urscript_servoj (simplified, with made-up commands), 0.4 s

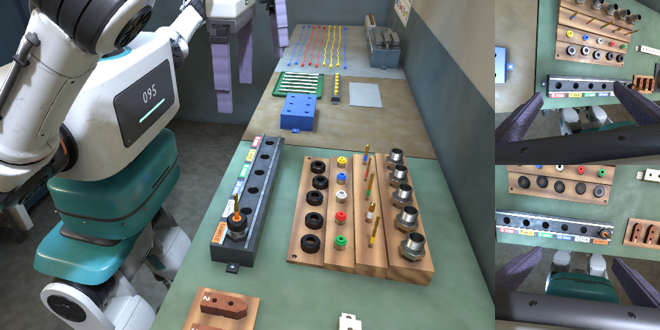R joints 136 4 -88 87 -44 97 -94, 301 50 328, 0 0 -100, 0 -100 0, 128. L joints 39 100 -1 105 -50 103 -138, 327 383 312, 21 -42 -88, 24 -85 47, 128. Torso joints 339. Base. Camera 479 -535 581, -22 79 -57, 97 25 -2
right: servoj([2.3707, 0.0780, -1.5379, 1.5142, -0.7750, 1.6862, -1.6413])
right: rq_move(0)
left: servoj([0.6746, 1.7408, -0.0187, 1.8248, -0.8666, 1.7936, -2.4033])
left: rq_move(0)
set_torso([0.339])
set_base([0.000, 0.000, 0.0000])

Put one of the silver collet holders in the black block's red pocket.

right: servoj([2.3706, 0.0785, -1.5383, 1.5146, -0.7747, 1.6870, -1.6415])
left: servoj([0.9907, 1.4500, -0.3973, 1.6654, -1.0430, 1.8083, -2.4287])
